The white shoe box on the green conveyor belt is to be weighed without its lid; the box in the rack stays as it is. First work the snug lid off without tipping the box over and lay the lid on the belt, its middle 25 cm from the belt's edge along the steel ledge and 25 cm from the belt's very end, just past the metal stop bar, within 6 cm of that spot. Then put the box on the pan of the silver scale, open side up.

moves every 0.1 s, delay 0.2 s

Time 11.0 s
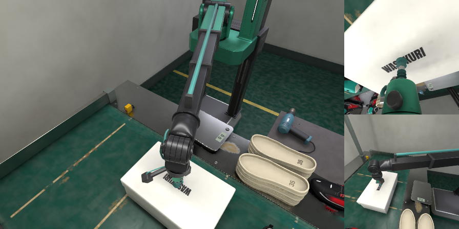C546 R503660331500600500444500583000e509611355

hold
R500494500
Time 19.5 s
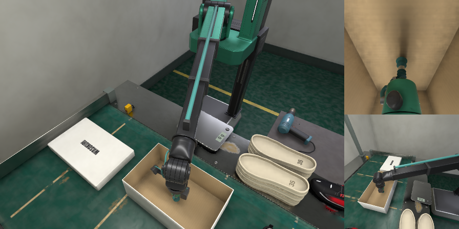C546 R503688331500600500540500592000e509636355

R500502500
hold
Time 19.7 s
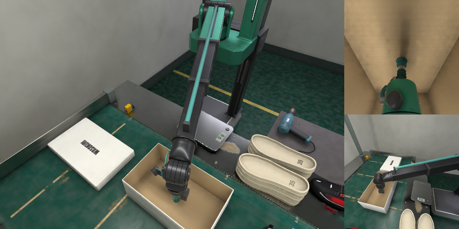C546 R503689331500600500540500592000e509637355

hold
R500496500
R500488500
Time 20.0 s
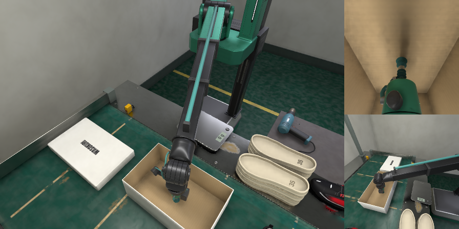C546 R503689331500600500540500592000e509637355

R500475502
R500466507
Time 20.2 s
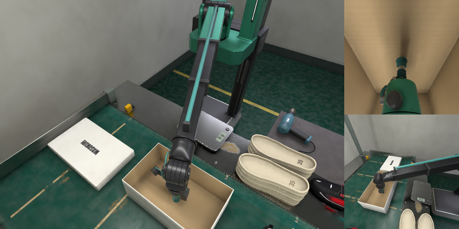C546 R503687331500600500540500592000e509635355

R499462520
R499464534
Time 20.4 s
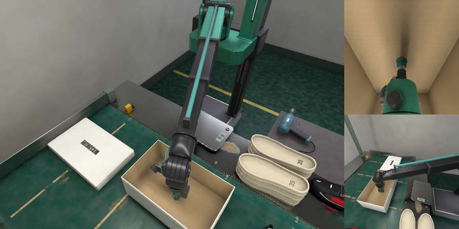C546 R503678333500600500540500592000e509629356

R498474549
R498487557500499500500
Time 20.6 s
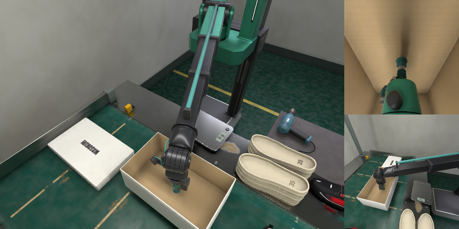C546 R503673338500600500540500592000e509623362

R498498558500490500500
R499500556500480500500
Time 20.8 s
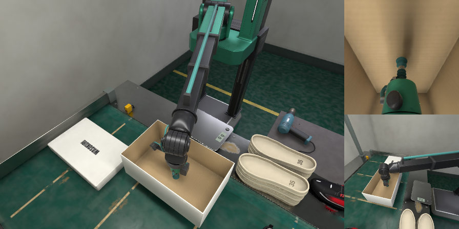C546 R502670350500600500539500592000e509620374

R501500553500473500500
R503500548500471500500
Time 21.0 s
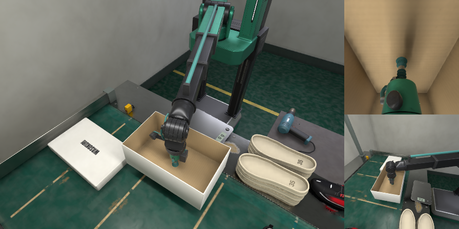C546 R502670362500600500527500596000e509620386

R505500543500470500500
R508500540501470500500
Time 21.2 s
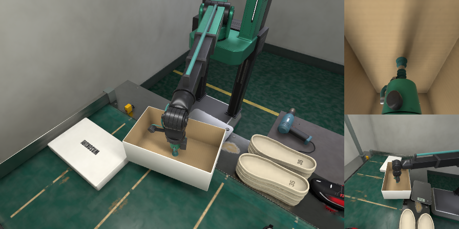C546 R502670372500600500506500600000e510620396

R511500537501470500500
R513500536500470500500
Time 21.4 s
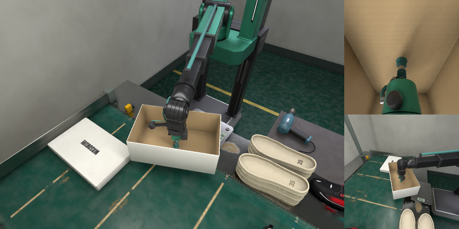C546 R504670380500600500485500599000e511620404

R516499535500470500500
R519499534500470500500
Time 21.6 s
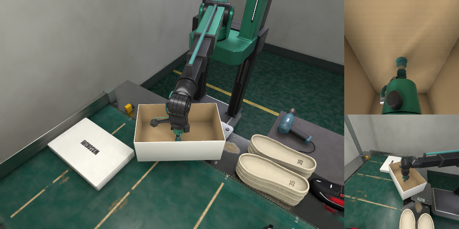C546 R506670388500600500463500593000e514620412

R523500533500470500500
R527500533500470500500
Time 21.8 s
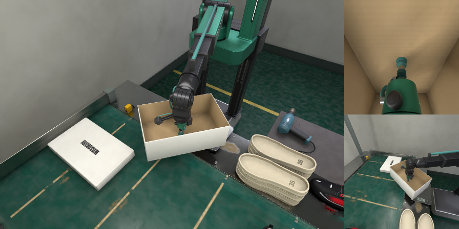C546 R510670395500600500445500583000e517620419

R531499535500471500500
R534501536500473500500
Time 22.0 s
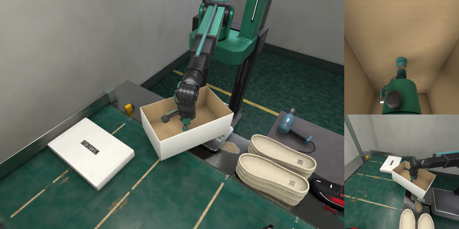C546 R516670402500600500428500569000e522620426

R534509535500479500500
R528517529501488500500
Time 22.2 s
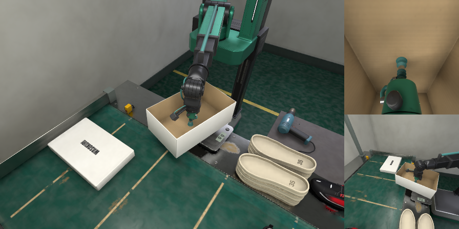C546 R522670409500600500416500554000e529620433

R517523518
R508525509
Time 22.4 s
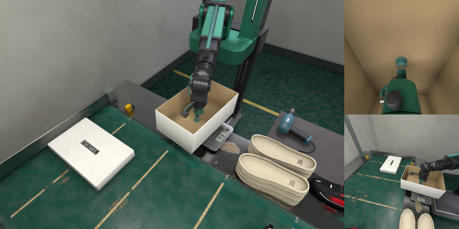C546 R529674416500600500411500545000e534622440

R503521503
R501516501
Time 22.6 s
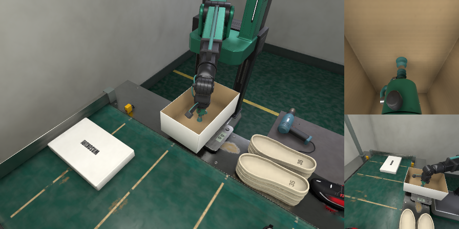C546 R531679418500600501410500545000e536627442

R500510500
R500505500
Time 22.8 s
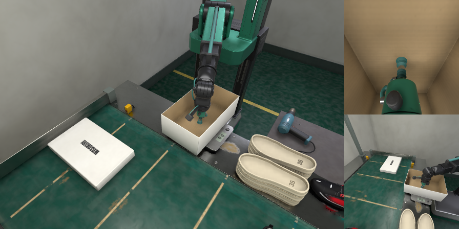C546 R531682418500600501411500545000e536630442

R500502500499499500500
hold
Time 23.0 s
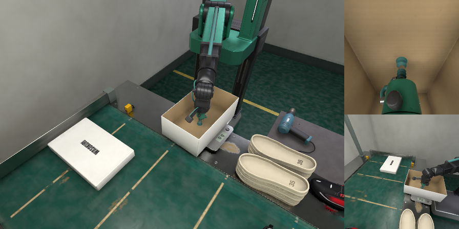C546 R531683418500600500411500545000e536631442

hold
R500501500500500500530
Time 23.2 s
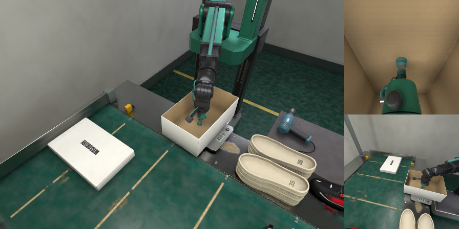C546 R531683418500600500410500544000e536631442

hold
hold
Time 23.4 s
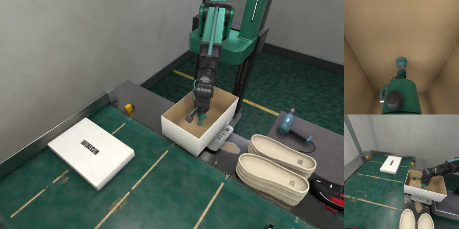C546 R531684418500600500410500544000e536631442

hold
hold
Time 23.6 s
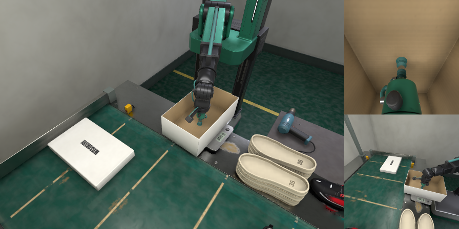C546 R531684418500600500410500544000e536631442

hold
hold
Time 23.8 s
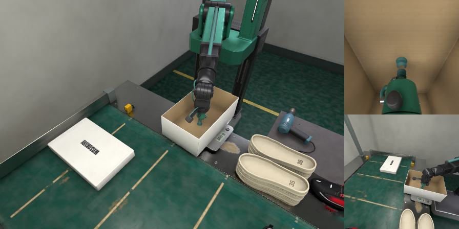C546 R531684418500600500410500544000e536631442

hold
hold
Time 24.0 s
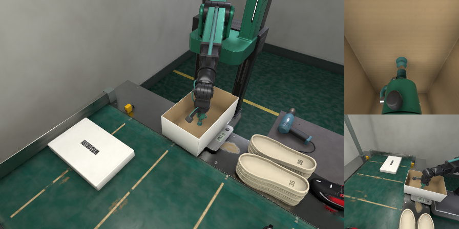C546 R531684418500600500410500544040e536631442

R500499500
R500495500
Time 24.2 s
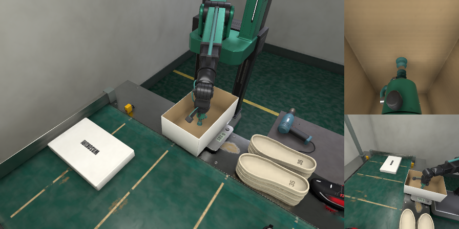C546 R531684418500600500410500544040e536631442

R500486500
R500475500
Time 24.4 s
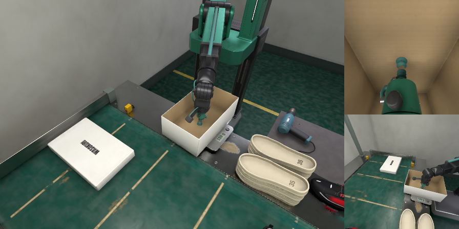C546 R531683418500600500410500544040e536630442

R500462500
R500453500
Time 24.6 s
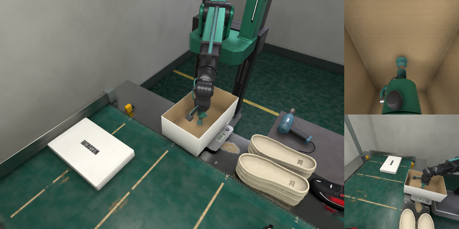C546 R531678418500600500410500544040e536626442

R500444500
R500441500
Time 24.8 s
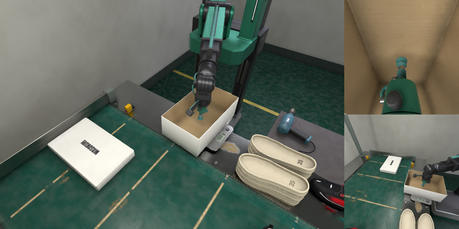C546 R531669418500600500410500544040e536618443

R500443500
R500452500
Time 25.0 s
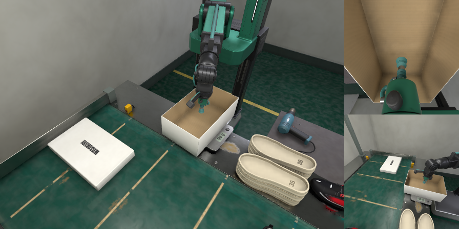C546 R531653418500600500410500544040e536608443

R500463499
R500473499
